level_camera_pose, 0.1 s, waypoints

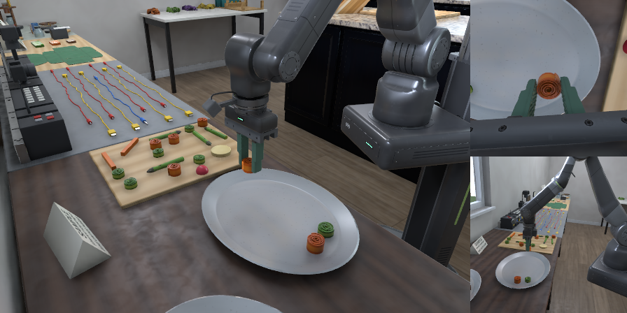R 24 363 625, -1 100 0, -62 -1 78, 32. Camera 461, -1 49 87, 100 2 0
R506591406499600500438499578032

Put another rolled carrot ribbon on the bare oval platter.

R512591403500600500439500580029
